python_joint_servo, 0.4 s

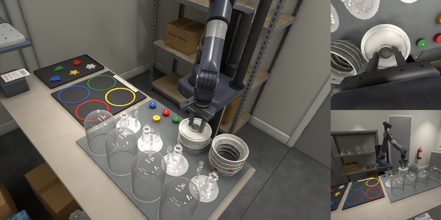R joints -32 32 94 0 54 32, 418 229 100, 0 0 -100, 1 -100 0, 44. Torso joints 518. Base. Camera 1031 569 763, -58 -49 -65, -69 72 8
arm.servo_j([-0.567, 0.565, 1.638, 0.000, 0.936, 0.558])
arm.gripper.move(0.044)
torso.move(0.518)
base.move(0.000, 0.000, 0.000)

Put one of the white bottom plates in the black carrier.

arm.servo_j([-0.403, 0.417, 1.586, -0.008, 1.136, 0.397])
arm.gripper.move(0.034)
